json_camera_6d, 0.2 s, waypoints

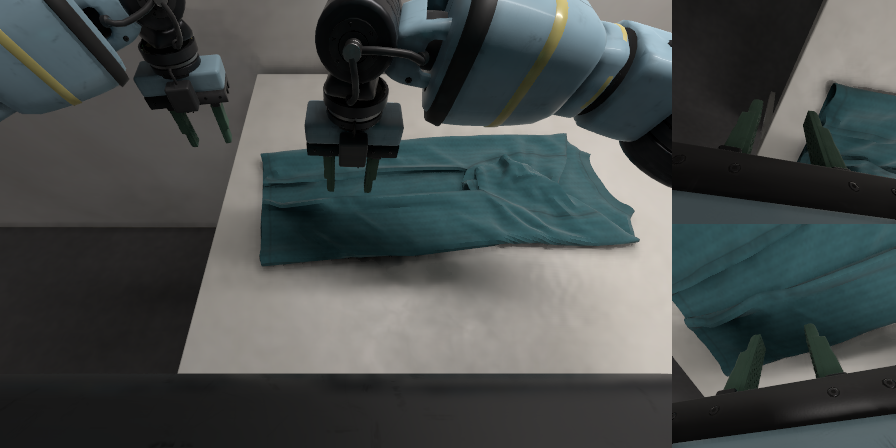R 20 -63 431, -1 54 84, 100 4 -2, 44. L -217 -151 495, 1 55 84, 99 -14 9, 46. Base. Head 0 57. Camera 1229, 0 -54 -84
{"right": {"position": [0.020, -0.063, 0.431], "rotation": [0.038, -0.841, 0.540, 0.999, 0.035, -0.016], "gripper": 0.044}, "left": {"position": [-0.217, -0.151, 0.495], "rotation": [-0.167, -0.823, 0.543, 0.986, -0.143, 0.088], "gripper": 0.046}, "base": [0.000, 0.000, 0.000], "head": [0.000, 0.998]}

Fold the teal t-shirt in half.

{"right": {"position": [0.003, -0.035, 0.417], "rotation": [-0.005, -0.836, 0.548, 1.000, -0.001, 0.007], "gripper": 0.044}, "left": {"position": [-0.203, -0.160, 0.503], "rotation": [-0.154, -0.830, 0.536, 0.988, -0.133, 0.079], "gripper": 0.046}, "base": [0.000, 0.000, 0.000], "head": [0.000, 0.998]}
